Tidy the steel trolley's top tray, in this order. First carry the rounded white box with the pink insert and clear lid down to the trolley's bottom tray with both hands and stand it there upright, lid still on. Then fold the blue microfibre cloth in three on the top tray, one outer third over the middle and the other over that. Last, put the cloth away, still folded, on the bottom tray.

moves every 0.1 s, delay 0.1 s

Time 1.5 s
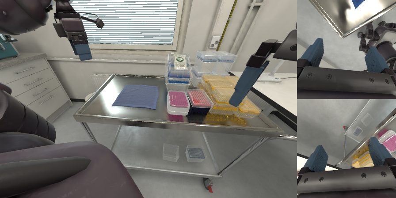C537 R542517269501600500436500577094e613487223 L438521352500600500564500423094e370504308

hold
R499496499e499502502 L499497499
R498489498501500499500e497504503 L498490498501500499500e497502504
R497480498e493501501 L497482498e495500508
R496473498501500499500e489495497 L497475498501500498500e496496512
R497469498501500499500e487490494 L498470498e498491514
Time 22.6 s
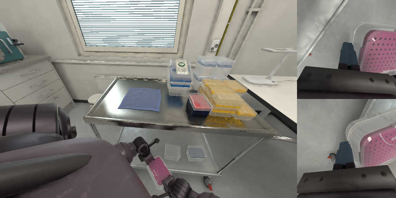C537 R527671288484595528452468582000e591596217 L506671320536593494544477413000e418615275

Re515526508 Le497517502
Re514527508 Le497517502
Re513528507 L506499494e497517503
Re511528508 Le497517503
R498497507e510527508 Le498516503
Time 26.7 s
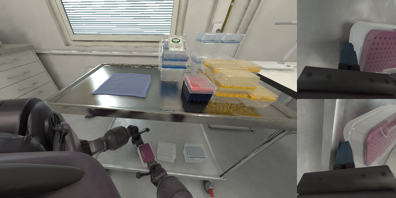C537 R506693322475579557470438573000e541600234 L490692356536593489532477408000e425609302

hold
hold
R498500502 L502502498
R499499500 L499499502
R501494496 L497494505
R503488492 L495487506
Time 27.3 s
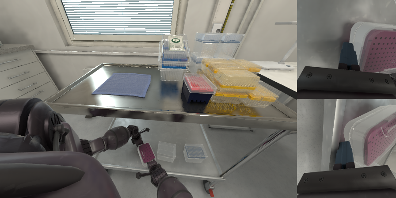C537 R506692322475578557470438572000e541601233 L490691356536593488531476408000e424608302

R508480486 L490478506
R510474484 L485474502
R518466488 L486475490
R525461495 L491480478
R531456500 L493483469e477497476
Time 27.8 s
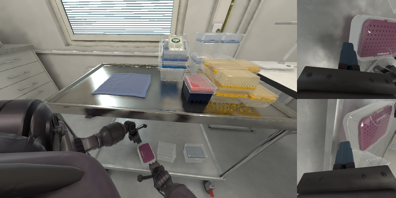C537 R510681316475578557470438572000e557605222 L485681357536592488531475408000e416605302

R532454500 L493482467e477497474
R532452500 L492481466
R531454499 L491481466
R526454495500502502500 L488478461500497500500
R520457488499504503500 L482476457500493500500
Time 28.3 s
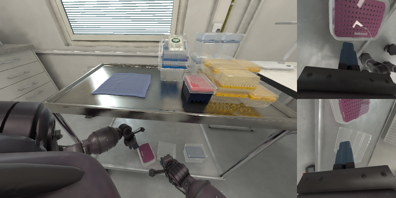C537 R526658315475578557470438572000e579597217 L481671340536592488531475408000e404603289

R510465483498505505500 L476475458500487500500e471487449
R503475483497505505500 L472477462500483500500e474485443
R498485486498504505500 L470478464500481500500e478483440
R498491490498503503500 L469479466501481500500e481480439
R499494493499503502500 L469479466501481500500e485477437
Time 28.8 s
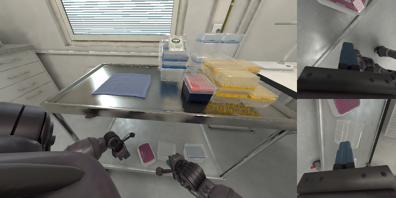C537 R531642308474578557480438576000e589594209 L469659320538593496551476418000e390596264

R499493494499503502500 L470479466501481500500e491475437
R499493493499502502500 L470478466500480500500e495472436
R498494492499502502500 L471480468500481500500e499470439
R499496494499502502500 L475483473501485500500
R499496496 L482487480501489500500
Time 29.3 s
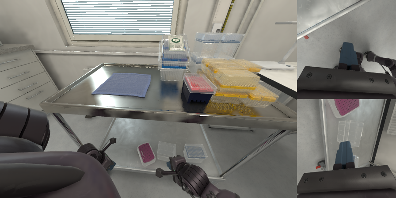C537 R530638304474578556485439578000e590595206 L453648303537592510576476440000e385582232

R500498498 L491493489500494500500
L497498496
L500500500500500500500
hold
hold
hold
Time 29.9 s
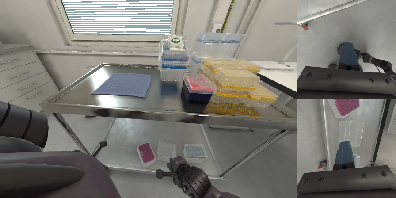C537 R530637303473578556487439578000e590595205 L448644298535592515582477448000e386576222

R499500501 L500501501
L499501501
hold
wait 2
R500497501 L501498500
R501491502e499492500 L502493501e492494507
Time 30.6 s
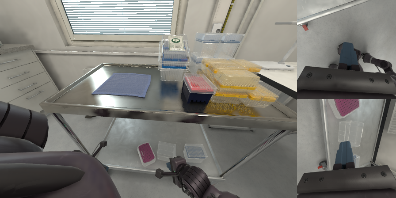C537 R530637303473578556487439578000e590595205 L448644298535592515582477448000e386576222

R503483502501500499500e497483498 L503486503501500499500e486488512
R503475502e495475496 L502479503e483483513
R501471501e495471496 L501473501501500499500e484481511
R501470501500500500500e495469497 L502471501e485482509
R500473500e495468497 L500474501e488485507
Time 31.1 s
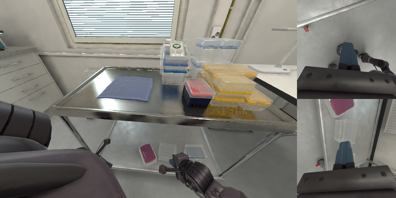C537 R534635307474578557486438578000e592594207 L453644302537592516582476447000e383578230

R500477500501500499500e493469496 L500478500e491487505
R500477500e493468496 L500478500e491487505
R500477499e492467496 L500477500e491487505
R500479499e491466496 L499478500500500500500e491488504
R499480499e490467496 L499478500e492488504
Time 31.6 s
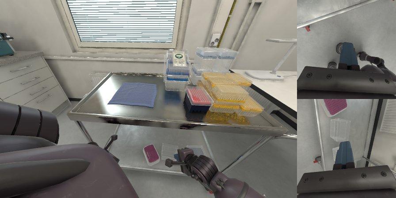C537 R542636313475577558485438577000e596591212 L460645308537591516582476447000e385585239

R498480499499500501500e489467497 L498479499e491488504
R498481499e488468497 L499480498e492488505
R498483498499500501500e488468496 L498481498499500501500e491487506
R497488497499500501500e486470496 L497484498e491487507
R498494498499500501500e486476497 L496490498499500502500e492489507
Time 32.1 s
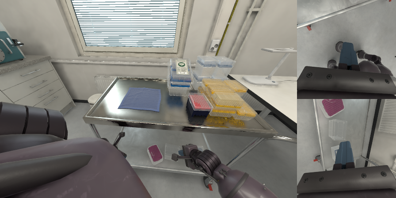C537 R550640320474578557486438578000e599589217 L468649315537591516582476447000e390593248

R498501498499500501500 L496497498e494492507
R498504499499500501500 L499501499499500501500
hold
L502498501
R501496500
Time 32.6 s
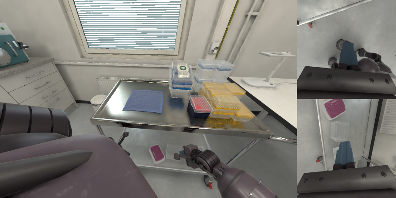C537 R552646322473578556487440579000e599589219 L471653317535593515582477448000e391596254

R500496499 L498498499499499500500
R498490497499500503500 L492493498496497501500
R494479495497501506500 L485485495492494503500
R491470492495501508500 L478479493488491504500
R487465490493501510500 L474476492485490504500
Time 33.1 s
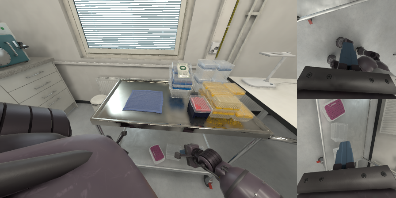C537 R552641321470578555490440580000e601588219 L468650317533594511585476452000e389594253

R487463489492500510500 L471474491484489503500
R487462489492500509510 L471474491484489503510
R487463489492501509507 L471474491484489503507
R487463489491501509509 L472474492484489502509
R487462490490501509500 L472472492483490500500
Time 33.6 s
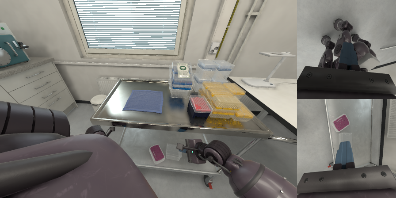C537 R545623316458579545500451587000e606582219 L454637312527596490593471476000e382586253

R486460492490501508514 L472468493483491499504
R484456497489503508500 L473461496483493497500
R482454503488504508505 L478453500484497495513
R481455511488506507500 L486447506488503491500
R483462517489506505517 L495445511492508489517e480468528
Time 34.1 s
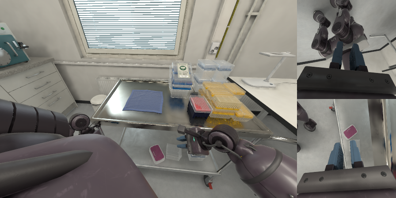C537 R537602313448579532510468594019e608574225 L440619309533588467594465498019e373574255

R488473517493505503500 L503445516496512487500e483471535
R491483516495504501500 L508449519499514487500e485469540
R491484521496505501500 L511457520503515488500e490473540
R487481529495506502500 L512467521506515490500
R487485530495506501500 L512478522509516492500
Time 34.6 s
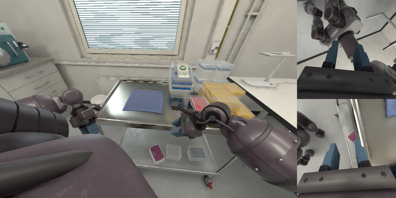C537 R530588321446580527521482596036e603566238 L441593316540579454583447483036e365559272

R489492527496504500500 L512486522511516494500
R492497525498503500500 L513492521513515496500
R492499523 L512497520513514498500
R493501519500501500500 L511499520513514499500
R495501515500501499500 L511500520513515499500
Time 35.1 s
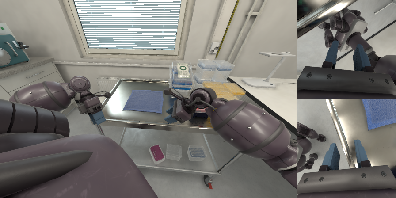C537 R525584335447581525528488595036e594561250 L447586327536584459569447451036e367559287

R496501513 L512501520513515499500
R496501512499501500500 L512501520513515500500
R496502512499501500500 L511501521513515500500
R497502512 L511501521513515501500
R497501511 L512501520513515501500
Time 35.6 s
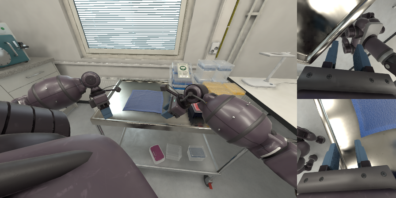C537 R523585342448582525529489595036e588559255 L453586337527592471552461424036e371559300

R496501511 L512501520512515502500
R496502512500501500500 L512501520512515502500
R496502512499501499500 L512501521512515503500
R496502512 L512501521512515503500
R496501512 L512501522511515504500
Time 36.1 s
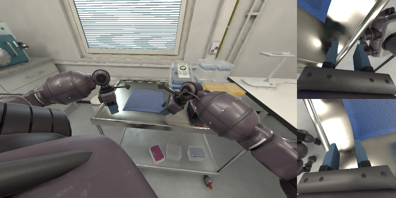C537 R521586348449582525530489595036e583557259 L459587347518597485530481407036e376556313

R496502512500501500500 L511501521511516504500
R496501512 L512501521511516505500
R496502512499501500500 L512501521511515505500
R496501512 L511501521510514505500
R497502509 L509501517508511504500
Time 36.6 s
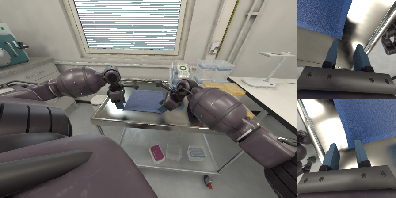C537 R519586355449583525531490595036e577555264 L465588358508600501503501400036e381549325

R498500506 L507500511506508504500
R499500503 L503500505
L501499502
hold
L500500500
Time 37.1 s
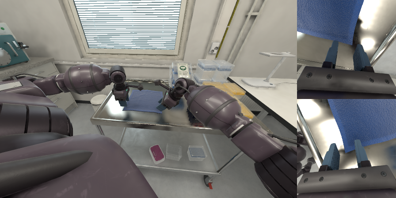C537 R518587358449583525531491595036e573554265 L468588364503600509491509401036e385546330

R500502501500500499500 L500503500
R496511503 L500513501500501500500
R492519505500499499500 L500522501
R491524506500499499500 L500526501e502509499
R493521505 L500523501e501510498
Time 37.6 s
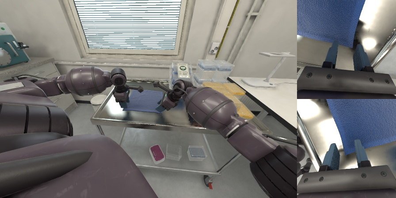C537 R516591359450583524531490595036e570555266 L468593364503600509490509401036e385547330

R496516502 L500517500
R499510500 L500510500
hold
L500505501500500501500
hold
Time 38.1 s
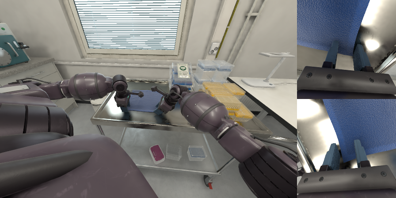C537 R515596360451583525530490595035e567557267 L468599364504599509490510401036e385550330

hold
R500505501500500499490 L500503501500499499490
R500503502500500499490 L500503502500499499490
R501502503500500499490 L500503503500500499490
R501502504 L500503504501500499490
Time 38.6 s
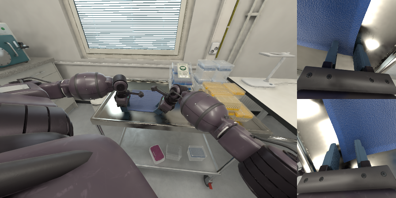C537 R515596360451584524530490595036e566557267 L468599364502600509491509401033e386549330

R501502504500500500467 L500502504501500499490
R501502504 L500503504500500500490
L500503503500500500490
L500502501500500500492
L500502500500500500492
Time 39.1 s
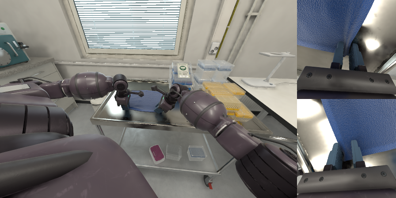C537 R515596361451584524530491595016e565556268 L468599366503600509490510401016e386549330

R500502500 L500502501500500500492
L500502501500500500495
R500502500500500500500 L499503500500500500495
L499503500
hold
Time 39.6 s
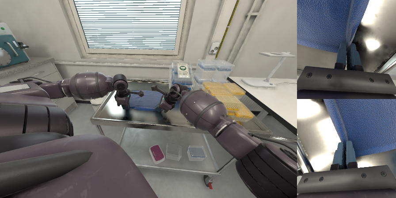C537 R515596361451584524530490595005e565556268 L468599366503599510490510401007e386549330

hold
R500499494 L500500497499501500500
R499494488500501499500 L500496494498503500500
R500488479500502499500 L501490489497505500500
R499483474500502499500 L501485486497506500500
R498483470499502499500e530496487 L501483485497507501500
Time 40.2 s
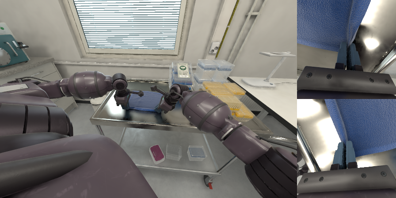C537 R515594357452584525531489594004e571557265 L468597363503600507487508401006e385548330

R497484469499502499500 L501485485497508501500
R495488468499502499500 L500489487497509501490
R493492468499503499500 L499492487497509501500
R491495468499503499500 L499494489497510501500
R491498470499503498500 L499496490497510501500
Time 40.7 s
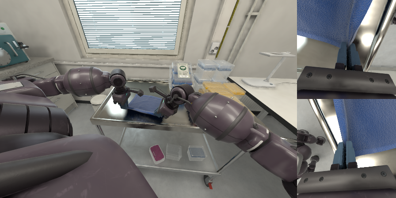C537 R513587341455585527535489593004e585556259 L468590356503600503473503404006e384545329

R493500477 L500498493498508501500
R495499486500501500500 L500499496499505500500
R498500494500501500500
hold
hold
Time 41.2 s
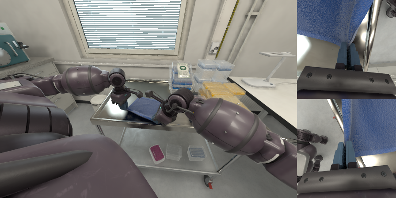C537 R510586331457586528538489592004e589556256 L468589353502600500462500408005e384544329

hold
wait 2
R502499505498501500500 L501499504500502500500
R505498511496502501500 L503497509500503500500
R508497520493504502500 L506496517499504501500
R511498526491505502500 L509497522499504501500
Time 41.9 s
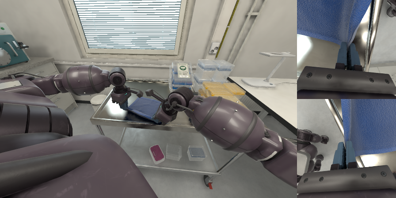C537 R510586333458587526539491592004e588555257 L468588355502600500460500408005e384544330

R512503528490504501500 L511503525497503502500
R512511526490502501500 L510510524494502502500
R510517521492501502500 L509515521493501503500
R508519517493500502500 L508517517494501503500
R506518511495500501500 L505515511496500503500
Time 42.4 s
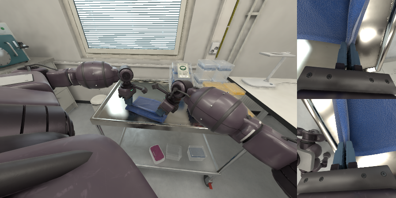C537 R516588345456589514544508590004e579553263 L473591366499600492456492410005e393539340

R504514508496500501516 L503511507497500501515
R502508504 L502506504
R501503503499500500532 L502503503499500500531
R503500504 L502501504
R503500505 L502500505
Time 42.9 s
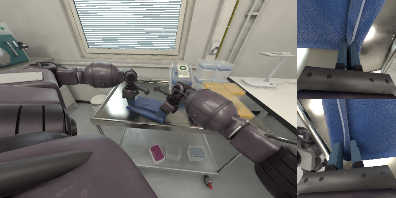C537 R518594349454588509544514589027e573554266 L475596370496599487457487411009e397538344

R503499506 L503499506
R503498506 L503497506
R502495506 L503494506
R502492506 L502492505
R503489507502503501500 L503490506501500500500
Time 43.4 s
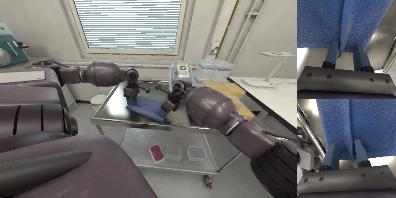C537 R519593352454588509544514589036e571552267 L477595373496599487457486411036e399537345

R505488508504507503500 L504490508
R508486511505510504500 L506488511502500499500
R509485515506512505500 L507487514502500499500
R509489518506514505500 L508490517502500499500
R511496519506515505500 L509496519
